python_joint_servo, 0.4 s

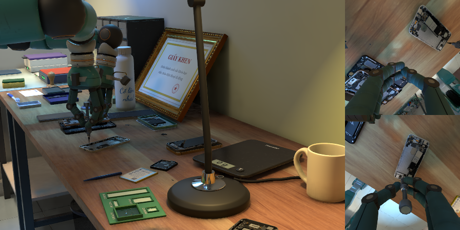R joints 114 53 -84 102 94 -80 121, 498 -83 76, 0 0 -100, 67 -74 0, 4, tips 0 -11 144, 12 10 146, -12 11 146. L joints 103 33 -65 59 -84 96 -90, 564 47 52, -28 -13 -95, -70 -65 30, 0, tips 0 5 145, 12 -3 147, -12 -5 146. Torso joints 382. Base. Camera 172 -1256 391, 43 87 -25, 90 -45 -2
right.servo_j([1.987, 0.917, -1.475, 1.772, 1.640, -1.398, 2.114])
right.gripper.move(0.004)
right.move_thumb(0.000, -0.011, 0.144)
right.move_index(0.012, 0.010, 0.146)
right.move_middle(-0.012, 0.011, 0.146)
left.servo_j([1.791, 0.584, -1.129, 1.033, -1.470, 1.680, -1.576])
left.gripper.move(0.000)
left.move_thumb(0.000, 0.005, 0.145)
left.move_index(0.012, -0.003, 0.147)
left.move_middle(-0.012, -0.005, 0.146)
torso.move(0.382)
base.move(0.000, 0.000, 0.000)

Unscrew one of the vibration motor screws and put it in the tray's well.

right.servo_j([1.994, 0.907, -1.501, 1.763, 1.638, -1.378, 2.688])
right.gripper.move(0.000)
right.move_thumb(0.000, 0.009, 0.134)
right.move_index(0.012, -0.006, 0.138)
right.move_middle(-0.012, -0.008, 0.137)
left.servo_j([1.789, 0.582, -1.130, 1.030, -1.470, 1.678, -1.578])
left.move_thumb(0.000, 0.003, 0.144)
left.move_index(0.012, -0.001, 0.146)
left.move_middle(-0.012, -0.004, 0.145)
torso.move(0.383)
